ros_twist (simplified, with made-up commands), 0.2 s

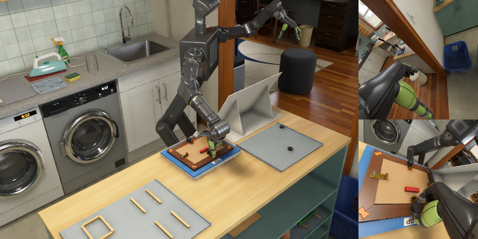R 261 -636 62, 0 0 -100, -46 89 0, 15, tips 15 27 124, 16 68 126, 6 45 69, -10 40 61, -22 40 55. L 508 338 331, 0 0 -100, -100 0 0, 96, tips 15 12 123, 21 -106 124, 4 -106 125, -13 -107 122, -28 -104 102. Base. Camera 629 -1969 1061, -32 80 -50, 94 34 -6

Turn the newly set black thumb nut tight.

right_twist: {linear: {x: -0.002, y: -0.001, z: 0.000}, angular: {x: 0.00, y: 0.00, z: 0.00}}
right_gripper: {position: 0.013}
right_thumb: {thumb_x: 0.001, thumb_y: 0.014, thumb_z: 0.000}
right_index: {index_x: 0.000, index_y: -0.017, index_z: -0.002}
right_middle: {middle_x: 0.003, middle_y: -0.004, middle_z: 0.008}
right_ring: {ring_x: 0.000, ring_y: -0.001, ring_z: 0.014}
right_little: {little_x: 0.004, little_y: -0.008, little_z: 0.016}
left_twist: {linear: {x: -0.003, y: 0.000, z: 0.001}, angular: {x: 0.00, y: 0.00, z: 0.00}}
left_gripper: {position: 0.096}
left_thumb: {thumb_x: 0.000, thumb_y: 0.000, thumb_z: 0.000}
left_index: {index_x: 0.000, index_y: 0.000, index_z: 0.000}
left_middle: {middle_x: 0.000, middle_y: 0.000, middle_z: 0.000}
left_ring: {ring_x: 0.000, ring_y: 0.000, ring_z: 0.000}
left_little: {little_x: 0.000, little_y: 0.000, little_z: 0.000}
cmd_vel: {linear: {x: 0.000, y: 0.000}, angular: {z: 0.00}}
